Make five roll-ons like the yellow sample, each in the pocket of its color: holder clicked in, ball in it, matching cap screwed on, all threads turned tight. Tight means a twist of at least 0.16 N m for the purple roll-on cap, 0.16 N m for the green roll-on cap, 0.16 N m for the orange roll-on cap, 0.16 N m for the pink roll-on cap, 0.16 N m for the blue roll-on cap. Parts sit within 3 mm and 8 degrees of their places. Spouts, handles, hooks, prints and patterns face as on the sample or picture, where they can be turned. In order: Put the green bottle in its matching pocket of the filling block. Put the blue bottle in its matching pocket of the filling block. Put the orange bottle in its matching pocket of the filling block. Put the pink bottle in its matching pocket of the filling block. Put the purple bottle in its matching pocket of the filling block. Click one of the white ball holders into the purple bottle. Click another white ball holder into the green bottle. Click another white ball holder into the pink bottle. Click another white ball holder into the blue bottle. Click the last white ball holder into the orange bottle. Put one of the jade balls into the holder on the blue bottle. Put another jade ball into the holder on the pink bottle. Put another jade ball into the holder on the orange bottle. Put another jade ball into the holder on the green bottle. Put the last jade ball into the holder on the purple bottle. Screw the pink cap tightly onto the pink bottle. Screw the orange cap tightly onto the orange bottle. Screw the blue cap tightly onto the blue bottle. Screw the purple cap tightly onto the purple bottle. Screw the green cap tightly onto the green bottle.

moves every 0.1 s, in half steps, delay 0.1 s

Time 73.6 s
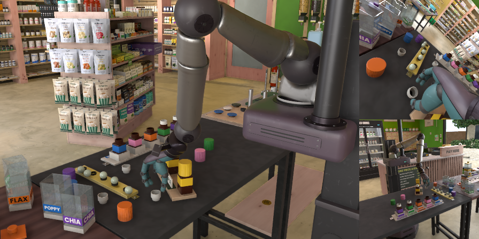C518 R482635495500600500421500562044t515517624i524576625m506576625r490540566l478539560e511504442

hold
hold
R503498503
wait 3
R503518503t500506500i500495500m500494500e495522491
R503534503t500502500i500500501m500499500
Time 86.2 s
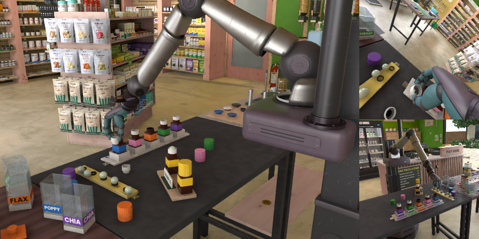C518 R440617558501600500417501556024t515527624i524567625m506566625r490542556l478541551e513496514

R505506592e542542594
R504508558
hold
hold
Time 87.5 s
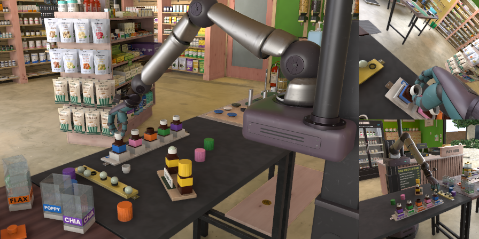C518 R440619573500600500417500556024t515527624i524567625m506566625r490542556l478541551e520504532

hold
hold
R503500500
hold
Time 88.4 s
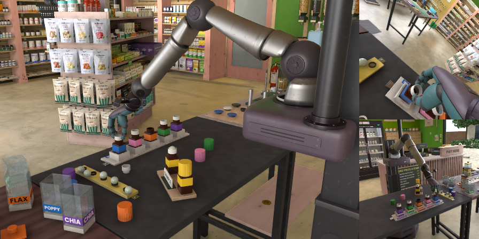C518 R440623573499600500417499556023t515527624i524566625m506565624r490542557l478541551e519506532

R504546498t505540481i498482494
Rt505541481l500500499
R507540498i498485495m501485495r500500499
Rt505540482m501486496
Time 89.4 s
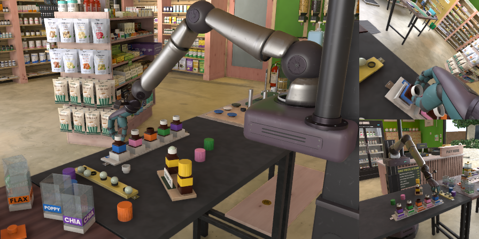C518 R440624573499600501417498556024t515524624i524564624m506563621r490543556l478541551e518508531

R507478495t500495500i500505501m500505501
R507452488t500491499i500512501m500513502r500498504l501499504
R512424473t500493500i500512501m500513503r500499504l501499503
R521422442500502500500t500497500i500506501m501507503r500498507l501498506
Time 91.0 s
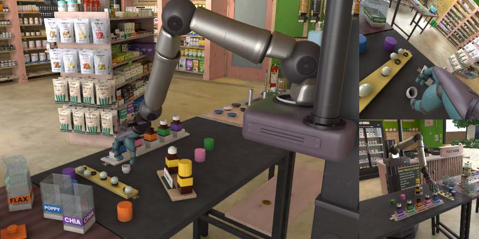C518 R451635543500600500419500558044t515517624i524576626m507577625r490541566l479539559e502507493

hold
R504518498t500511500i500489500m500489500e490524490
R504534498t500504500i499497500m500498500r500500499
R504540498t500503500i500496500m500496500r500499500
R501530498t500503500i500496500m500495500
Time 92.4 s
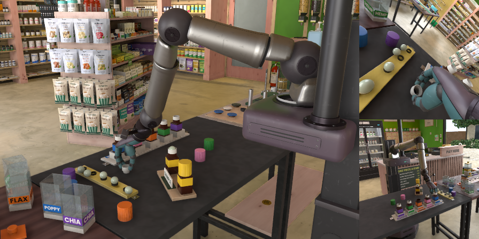C518 R451641543500600500419500558024t515527624i524566625m506566625r490540563l479539557e500513492

R523428570500504500500r500500497l501501498
R531418595500504500500r500500497l500500498
R536416614500504500500
R536414620500504500500r500501497l500500498
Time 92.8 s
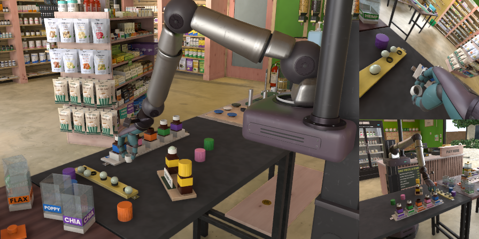C518 R454632552500600500420500559024t515526624i524565625m507565625r491540560l479540554e504504501

R536416623500504500500
R538418624500504500500
R540430631r499501499l500501499
R541444637502504501500
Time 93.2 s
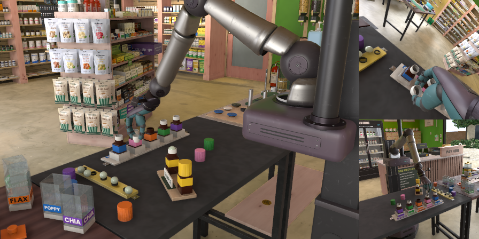C518 R459619571501600500421501561024t515526624i524565625m507565625r491541557l479540552e519494523

R543474641
R544502639500504503500r500502499l500501499
R538524621499506502500
R532530596
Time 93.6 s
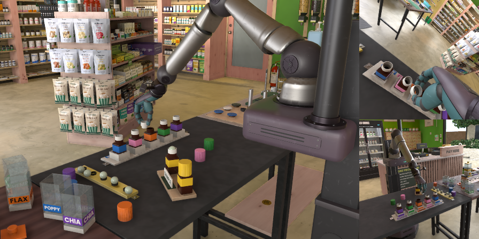C518 R465614593501600500422500562024t515526624i524565625m507565625r490542556l478542551e540497546

R522524559
hold
R505504509
R502500501
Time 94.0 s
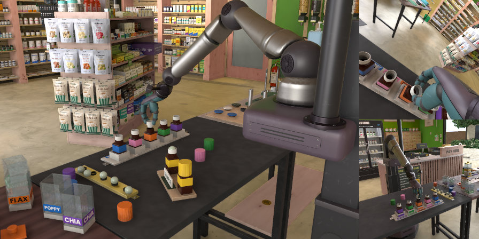C518 R469618606500600499423501564024t515526624i524565625m507566625r490543556l478542551e548507555

hold
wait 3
R500498497
hold
R500498497
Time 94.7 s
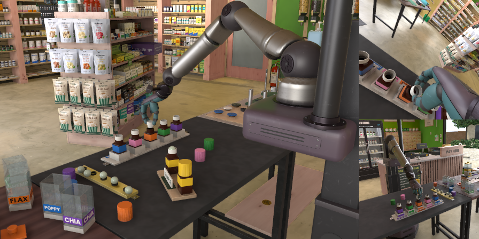C518 R469618606500600500423500564025t515526624i524565625m507566625r490543556l478542551e548507555

hold
hold
R500504497
R500510497
R500516497
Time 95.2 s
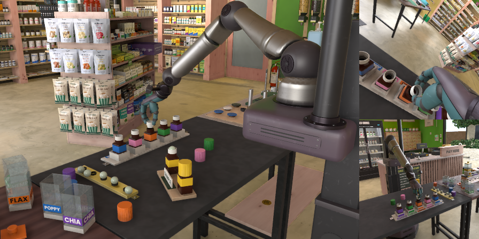C518 R469618606500600500423500564025t515526624i524565625m507566625r490543556l478542551e548507555

R501516498
R503512500
hold
hold
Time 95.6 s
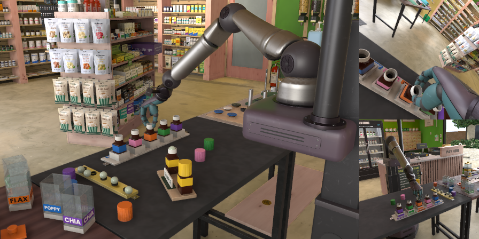C518 R468621606500600500423500564025t515526624i524565625m507566625r490543556l478542551e547509555

R501500498
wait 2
R501514498t502522494i499491498m499491497r500500501l500499501
R501530498t504534486i498484495m499485494
R501542498t504538483i497481494m499482492e486534504
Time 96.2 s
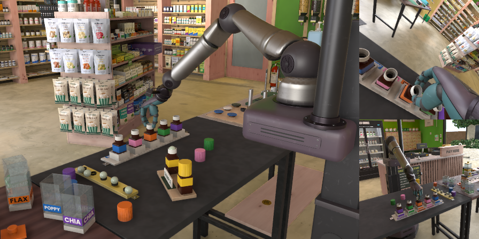C518 R468621606500600500423500564025t515526624i524565625m507566625r490543556l478542551e547510555

R503548497e486536504
R503546497t504536485r500500499e487532503
R504544495t505536485m499484494l500501499e490528502
Rt505536486i498484494m499486496e493524502
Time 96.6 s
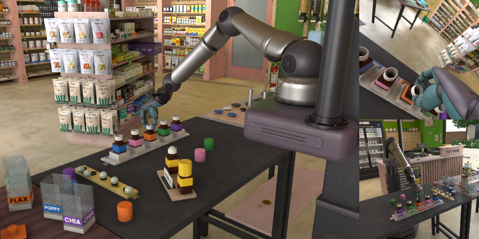C518 R468624606499600501423498564023t514525624i524563625m506563622r490543557l478541552e545512556

Rt505534488i498486495m500487497
Rt505532489i498487496m500488498
Rt505531489i498488496m500489498
Rt505530490i498489496m500490498
Rt505529491i498490497m500491499
Rt504528491m500492499
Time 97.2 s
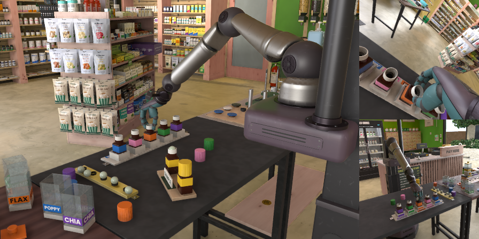C518 R467624606499600501423498564023t513524624i524561624m506561621r490543556l478542551e545513556

hold
hold
Rt505530490m500491499
Rt505533489i498489496
hold
Rt505534489i498488496m500490499
hold
hold
hold
hold
Rt505533489i498489496m500491499
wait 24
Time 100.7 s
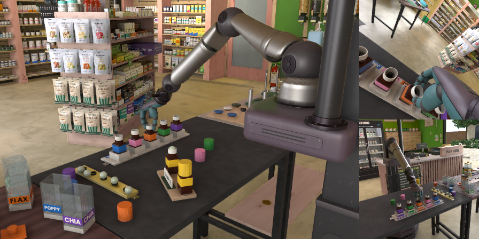C518 R467624607499600501423498564023t512523624i524561624m506561621r490543556l478542551e545513555

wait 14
R509512492t505528492i498491497m499493500
R509490492t502512498i499496499m500497500
R508486494t500499500i500501500m501500500
R504482493498500499500t500496500i500502500m501502499
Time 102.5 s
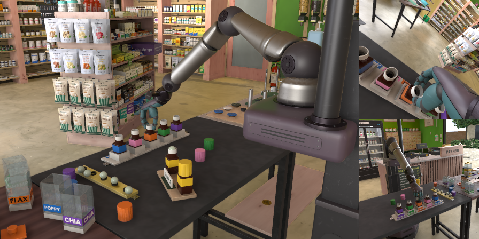C518 R468624606500600500423500564024t513523624i524562624m506562622r490543556l478542551e546512555

R494460482500494500500t500495500i500504500m500504500
R478438467502488501500t501496499i500508500m500510502r500499504l501498503e517468498
R454440439500482500500t502499500i499509501m500513504l500499503
R433452414500478500500t502502500i499506501m500507503r500498507l500499503
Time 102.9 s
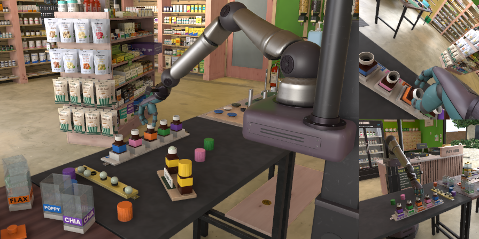C518 R466617603500600500421500561035t513518624i525568624m507568622r490542558l478541552e547508555

R417470396500474500500m500502502l501497504
R409478387500474500500r499501503l501498504
R407486383500474500500r500500502
R407494383500474500500r500500502
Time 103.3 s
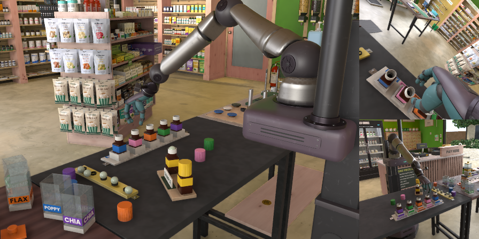C518 R453612587500600500413500550037t514520624i524573625m507573625r490541563l479539557e543504551

R409508384500474500500l501500502e445524473
R410524385500474500500
R412538387500474500500r500499501
R412546389499472502500l500500501
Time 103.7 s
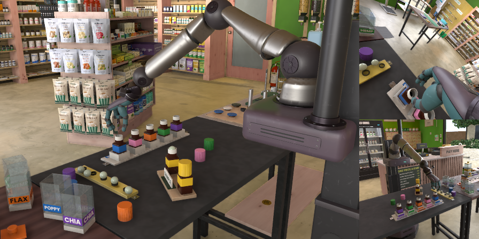C518 R438614568500600500407500537037t515520624i524572625m507572625r490541565l479539559e534506546

R414552391499472502500
R417556393499474502500
R417558393500474500500
R419560397502474501500
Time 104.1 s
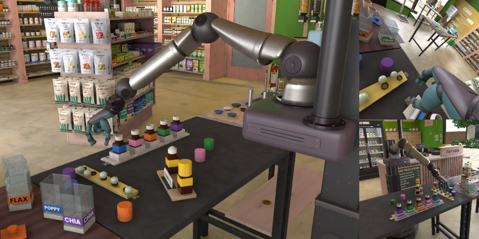C518 R424622551500600500403500522037t515520624i524572625m507572625r490540566l479539560e524517541

R433558412502474501500
R448552431500474503500
R469536459499482502500
hold
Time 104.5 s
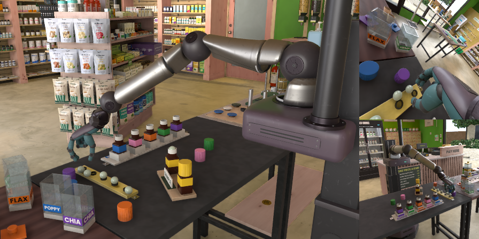C518 R413632537500600500400500508037t515520624i524572625m507572625r490540566l479539560e516531536

R498506493
hold
hold
R503498500
hold
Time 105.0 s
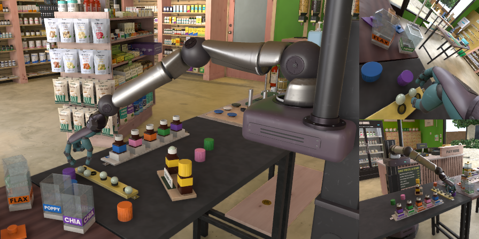C518 R411633535500600500400500505037t515520624i524572625m507572625r490540566l479539560e515536535

hold
R504496501
R506496502
hold
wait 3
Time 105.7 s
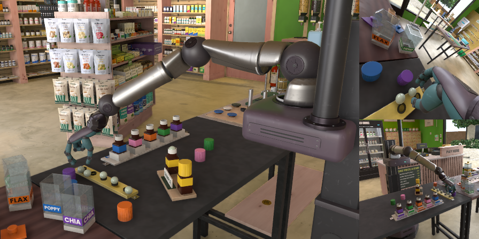C518 R412633536500600500400500505037t515520624i524572625m507572625r490540566l479539560e515535535

R503520500t500505500i500495500m500496500
R503540500
R503546500i500495500m500496500
R503534500t500504500i500495500m500496500
R503518500t500504500i500496500m500496500
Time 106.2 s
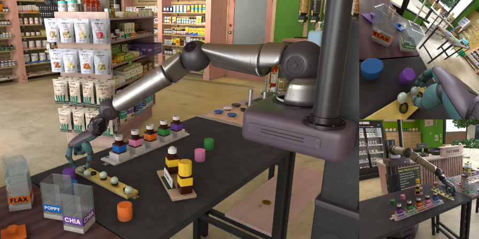C518 R412638536500600500400500505028t515525624i524568625m507569625r490540566l479539560e515539535

Rm500496500
Rt500501500m500499500
Rt501504499i500497499m500499499r500500498l500501498
Rr500500497
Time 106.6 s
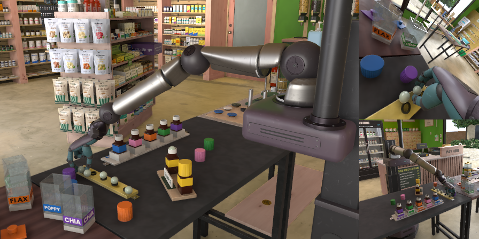C518 R412640536500600500400500505022t515527624i524565626m507565625r490540566l479539560e515541534

Rt501505499i500496499m500498500l501500497
R504494501r500500497l501500498e502500501
R511472509500508500500r500500497l500500498e502474507
R521446522500516500500l500501498
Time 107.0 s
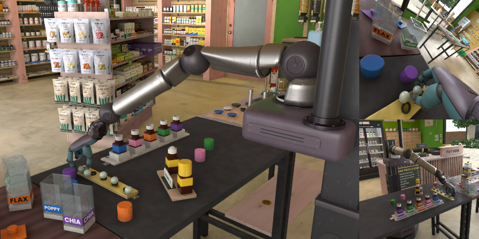C518 R412641536500600500400500505021t515528624i524564625m507564625r490540563l479539557e515541534

R537426546500526500500t500505499r500501498
R555418566500530500500m500498499l500501498
R566420580500532500500
R574422586500534500500
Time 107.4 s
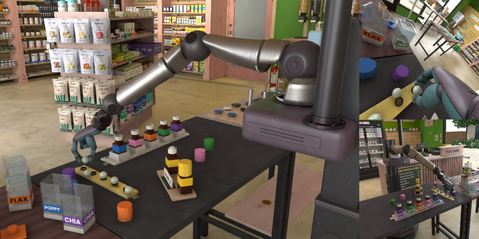C518 R416631541500600500401500516020t515528624i524563625m507564625r490541560l479540554e516528536

R576428590500534500500i499496499r499501499
R581434594501534498500e539416509
R581442597501534498500e542430511
R581452597500534500500e538442510
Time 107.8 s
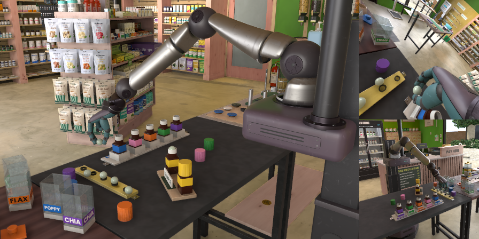C518 R427619556500600500406500535020t515528624i524563625m507564625r490542559l478541554e522511537

R569476583500534500500
R556502564500532500500
R535522539500522500500
R519528521
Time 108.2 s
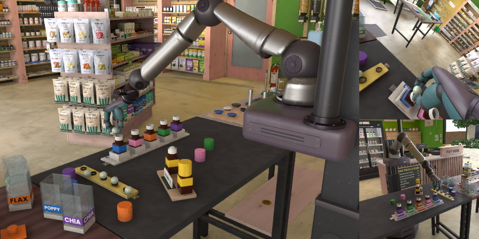C518 R438614569500600500413500550020t514528624i524563625m507564625r490542559l478541553e525503537

R508522506t502506499
R504512501501502498500
R503502500
hold
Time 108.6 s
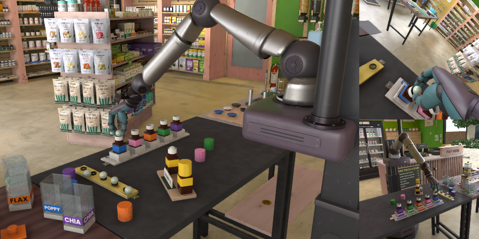C518 R441619572500600500417500556020t515528624i524563625m507564625r490542559l478541553e523504535

hold
hold
R503496500t500503500i500498500m500499500
R501492498t499500500i500499500m500499500
R501478498t500498500i500502500m500502500
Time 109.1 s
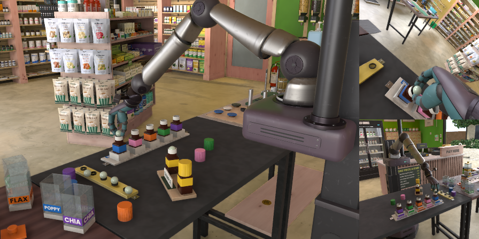C518 R441619572500600500417500556020t515528624i524563625m507564625r490542559l478541553e523504535

R501466498t500498500i500503500m500503500
R503468500
Ri500502500r500500501l500500501
Rm500501500r500500502l500499502
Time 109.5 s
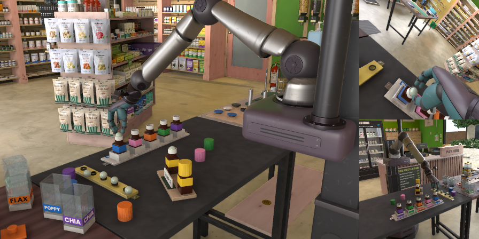C518 R440615572500600501417500556025t515526625i524566626m507566625r490542559l478541553e524501535

Rr500501503l501498503
Ri500501500r500501503l501499503
Rr500500502l501499503
Rt500506500i500494500m500495500r500498504l500500503
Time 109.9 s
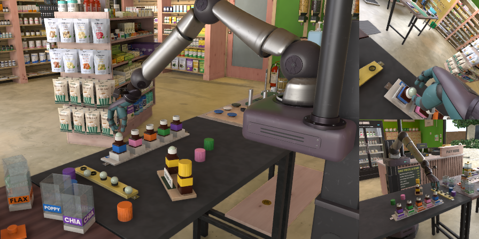C518 R441614572500600500417500556026t515526625i524567626m507567625r490542562l479539556e525501535

R501500498i500494500
R501502498t500506500i499494500
R501504498t500506500i499494500m500495500
R503504500t500505500i500494500m500495500
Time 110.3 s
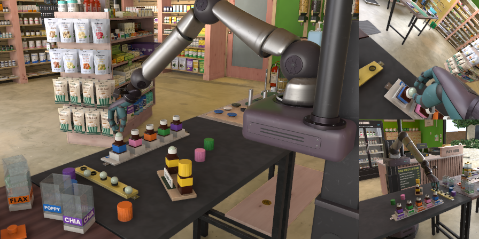C518 R440614572500600500417500556016t515531625i524562626m507563625r490540566l478539559e525501535

R503504500t500505500i500494500m500495500
R503508500t500505500i500494500m499495500
R503522500t500505500i500494500m500495500
R503538500t500506499m500495500
